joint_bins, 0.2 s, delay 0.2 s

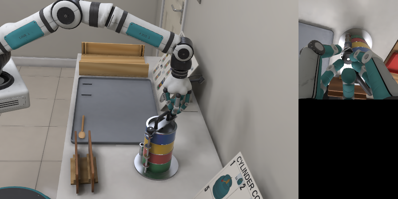R joints 32 49 60 0 71 121, 644 -368 239, 0 0 -100, -89 -45 0, 31, tips 0 -34 147, 15 -3 147, 8 13 147, 13 -17 93, -15 -7 148. Torso joints 697. Base. Camera -69 -1286 997, 46 71 -53, 87 -49 9

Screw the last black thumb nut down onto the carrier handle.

128 128 128 128 128 46 51 128 128 128 128 128 128 128 128 128 128 128 128 128 128 128 128 128 128 128
